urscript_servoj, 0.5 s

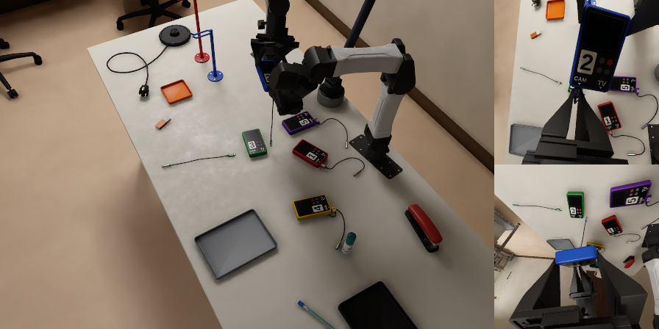R joints 55 -2 74 74 94 -26, 277 -48 280, 38 42 -82, -92 25 -30, 65. L joints 25 0 84 73 65 102, 326 51 260, 13 -52 -84, -93 23 -29, 10. Camera 931 793 1178, -33 -49 -80, -82 58 -1
servoj([0.9540, -0.0298, 1.2838, 1.2886, 1.6396, -0.4597]) # right
rq_move(36) # right
servoj([0.4446, 0.0030, 1.4737, 1.2770, 1.1407, 1.7863]) # left
rq_move(221) # left

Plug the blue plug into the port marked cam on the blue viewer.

servoj([0.9541, -0.0304, 1.2847, 1.2818, 1.6397, -0.4586]) # right
rq_move(70) # right
servoj([0.4437, 0.0030, 1.4729, 1.2754, 1.1255, 1.7848]) # left
rq_move(170) # left
